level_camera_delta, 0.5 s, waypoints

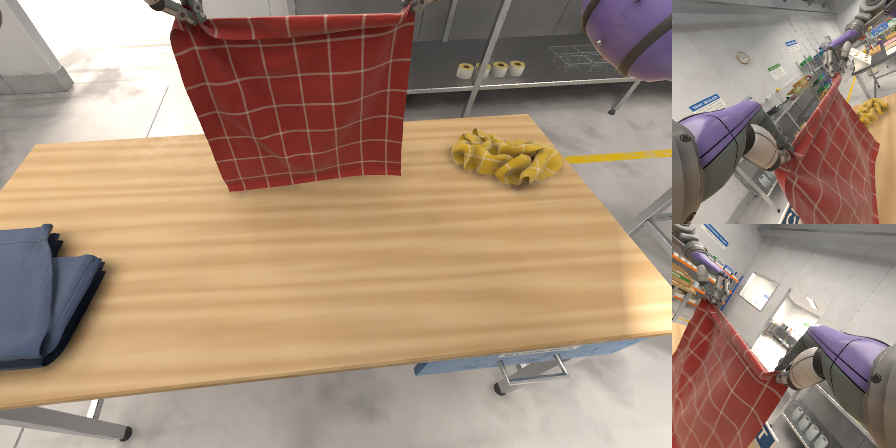R 123 176 577, -42 82 39, -60 -57 56, 0, tips 15 45 124, 22 56 127, 5 44 122, -12 47 122. L -215 183 546, 35 87 35, -61 49 -62, 0, tips 12 -42 123, 22 -50 126, 2 -51 127, -12 -47 122. Base. Head -5 52. Camera 1382, 0 79 62, 100 0 0

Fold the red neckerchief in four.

R502531485499500499500t505536478i496472487m499496497 L502529485500503500500t508465481i497524488m503515491r500499500 E499500
